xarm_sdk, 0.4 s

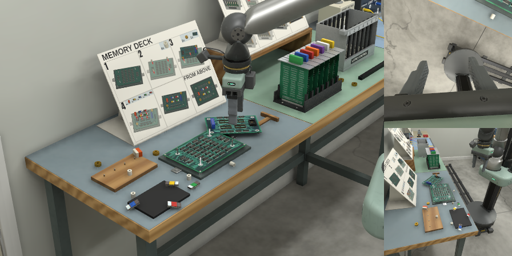R 474 188 255, 0 0 -100, 14 -99 0, 61. Base. Camera -7 1537 1004, 36 -80 -48, -92 -40 -2
arm.set_servo_cartesian([474.0, 188.3, 255.4, -180.0, 0.0, 8.0])
arm.set_gripper_position(474)
base.move(0.0, 0.0, 0.0)

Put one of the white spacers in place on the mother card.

arm.set_servo_cartesian([543.0, 174.1, 166.8, -180.0, -0.2, 31.9])
arm.set_gripper_position(180)
